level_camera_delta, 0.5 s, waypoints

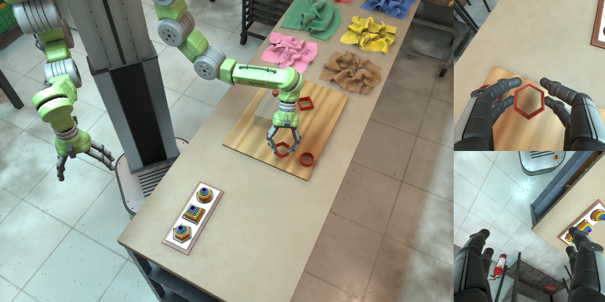R -441 964 626, 4 99 -11, 97 -1 22, 126, tips 18 -74 147, 18 74 147, -18 74 147, -18 -74 147. L 178 1154 819, -7 84 -54, -99 0 14, 29, tips 18 24 145, 18 -20 144, -18 -32 146, -18 33 146. Base. Camera 1237, -2 82 58, 100 2 0

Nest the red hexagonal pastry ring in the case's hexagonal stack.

R501500500i500500500m500500500 L344482364500490500499t500501500i500500500m500512498r500488497 B500500500
